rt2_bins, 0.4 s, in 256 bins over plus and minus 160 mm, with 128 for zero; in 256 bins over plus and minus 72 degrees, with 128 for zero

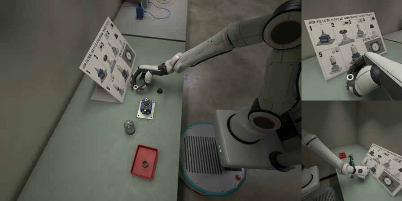R 645 -218 29, 48 47 -74, 69 -72 -1, 20, tips 21 47 176, 34 88 178, 9 90 177, -14 57 88, -30 56 79. Base. Camera 543 300 722, 2 -53 -85, -100 -5 1

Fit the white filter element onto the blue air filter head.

0 126 133 148 134 134 124 245 128 129 128 128 127 128 128 127 128 128 129 125 127 129 126 128 128 128
